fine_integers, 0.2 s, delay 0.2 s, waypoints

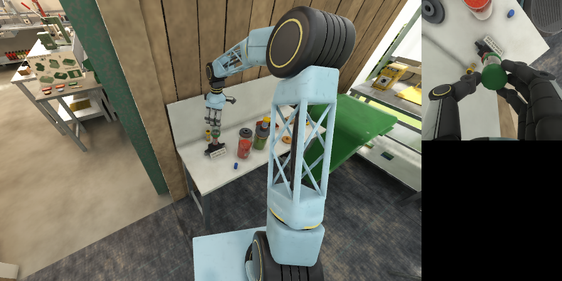R 742 62 297, -1 0 -100, -88 47 0, 47, tips 0 -31 175, 30 26 177, 0 39 179, -30 21 176. Camera 20 192 876, 69 -10 -72, -14 -99 0
74249,6204,29685,16205,-26851,-29,4670,0,-3100,17548,3034,2555,17720,0,3900,17900,-3034,2146,17615

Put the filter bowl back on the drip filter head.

76609,5980,28502,19859,-24385,2,3242,0,-1771,17196,3034,2116,17614,0,2130,17537,-3034,2102,17611
